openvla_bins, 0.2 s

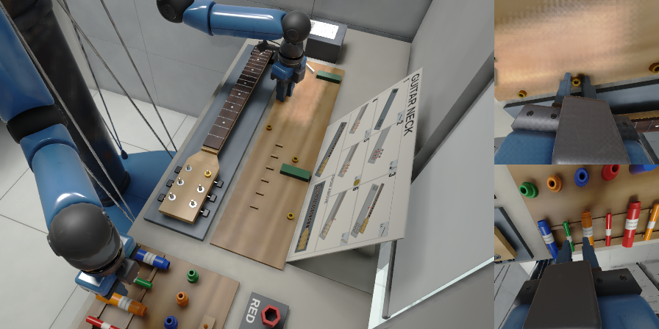R -228 217 643, -3 57 82, -35 76 -55, 23. L 111 -210 1034, -4 57 82, -69 58 -43, 23. Base. Camera 742, 3 -57 -82

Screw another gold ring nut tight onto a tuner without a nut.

128 128 128 128 128 128 64 128 128 128 128 128 128 0 128 128 128
